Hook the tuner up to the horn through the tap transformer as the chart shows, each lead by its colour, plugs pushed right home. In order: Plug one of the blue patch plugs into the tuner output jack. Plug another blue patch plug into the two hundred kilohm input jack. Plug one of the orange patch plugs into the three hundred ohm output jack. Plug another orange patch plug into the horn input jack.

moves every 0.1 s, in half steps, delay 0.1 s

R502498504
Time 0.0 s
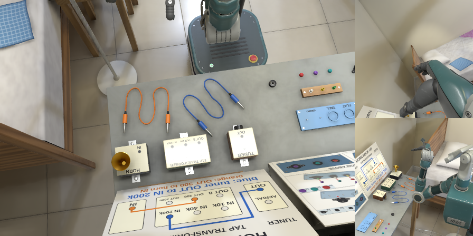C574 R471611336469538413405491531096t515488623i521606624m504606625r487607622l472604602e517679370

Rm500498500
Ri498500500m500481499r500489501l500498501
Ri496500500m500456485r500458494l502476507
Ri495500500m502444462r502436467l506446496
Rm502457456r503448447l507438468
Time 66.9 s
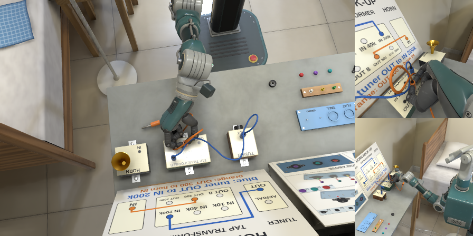C574 R491698287532572438412499453003t521533606i518557608m507545562r490543556l478542551e492703404

R503518503
hold
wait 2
R503512503502500499500t500519489i504483489m500499501r500499500
R503506503500500500500t498509495i502493495m500499505r500500503l501498502
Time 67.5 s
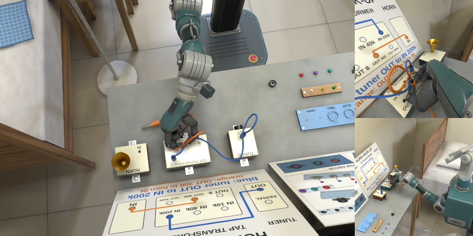C574 R491699287532571438412499453003t521533606i518557608m507545562r490543556l478542551e492703404

R503502501t497497499i500506499m500500507r500496506l501498506
R503498501t496494499i498511500m500499510r500498505l501498507
R501496502t496491501i498513501m500499508r500499503
R500492504498500501500t498492502i498508501r500500502l500500503
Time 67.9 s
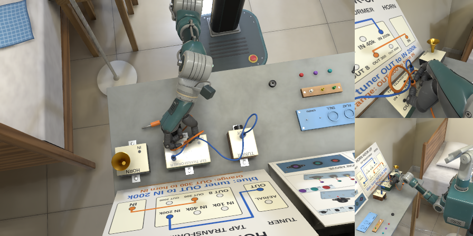C574 R491699287532572438412499453009t518530605i518564607m507544571r490540562l479539557e492703404

R495490518t500497501i500502500r500500502e486500513
R487490530501498502500r500500502
R484488533507488515500r500500502
R484484532514478531500r500500502
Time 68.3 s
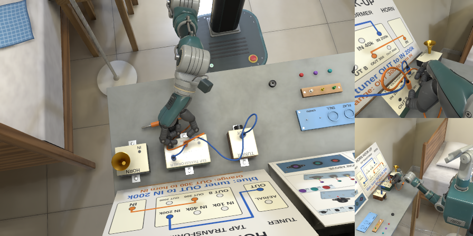C574 R489697291532573439413497452016t517525607i517569608m507543575r490540564l478539559e490704407

R485480529520468544500r500500502
R485474529523460551500
R481468531528456556500
R478468530528454557500
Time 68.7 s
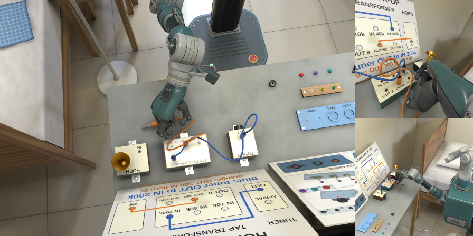C574 R485693298517589457432479430016t517525607i517569608m507543575r490540566l478539559e476699407

R473478528528452557500e409440493
R470494525528450557500
R469512519528450557500
R473528512528450556500
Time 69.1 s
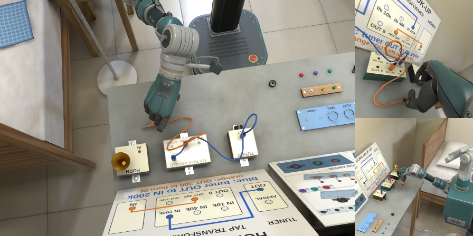C574 R477691304486596477473474407016t517525607i517569608m507543575r490540566l478539559e457687405

R477534508526452552500
R483534506523456546500
R489528505520462539500
R491524504517470532500
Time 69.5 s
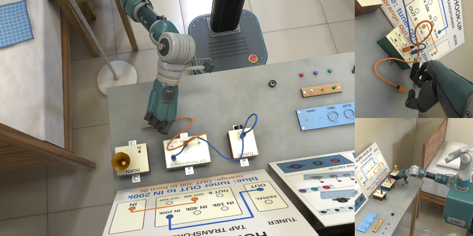C574 R471698305456589485513490401016t517525607i517569608m507543575r490540566l478539559e447677406

R492522501512480521500
R494518501505488511500
R498510501
R501502502
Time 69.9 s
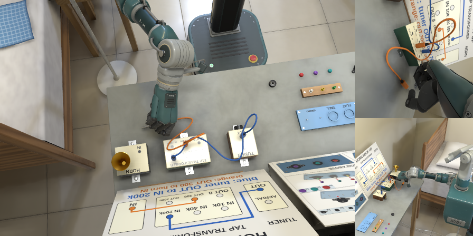C574 R469702305446583485527500404016t517525607i517569608m507543575r490540566l478539559e445674405

R503500501500500500500
R501498502
hold
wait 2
R503510501
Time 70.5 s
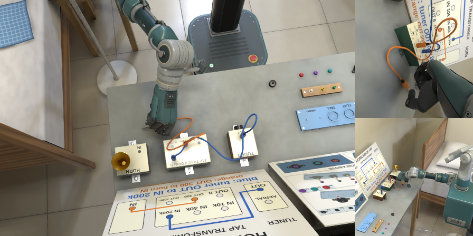C574 R469702305446583485527500404016t517525607i517569608m507543575r490540566l478539559e445674406

R500524500
R500532500
R501532502
R501524502
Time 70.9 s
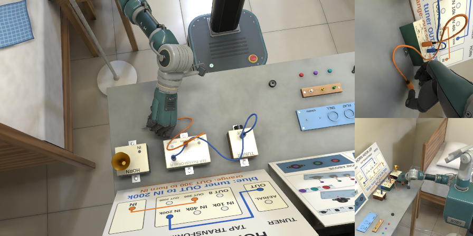C574 R469709305446583485527500404016t517525607i517569608m507543575r490540566l478539559e446676407

R501514502
R501506502
hold
hold
hold
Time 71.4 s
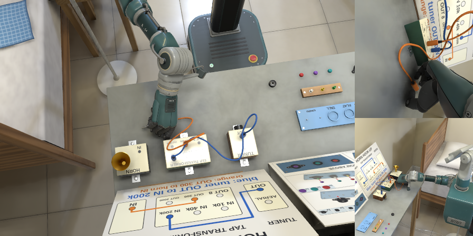C574 R469711304446583484527500404016t517525606i517569607m507543575r490540566l478539559e446677407

hold
R501500502501498502500t500505500i500495500
R500500500
R500500500500498500500
Ri500496501
Rt500501500i500496501
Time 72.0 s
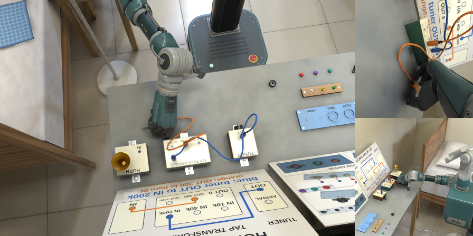C574 R469711304446583484528500404010t517529607i518565607m507543575r490540566l478539559e446676407

Rt500501500i500495501
R501500502t500503500i500495500
Rt501504500i501495500
Ri501495500
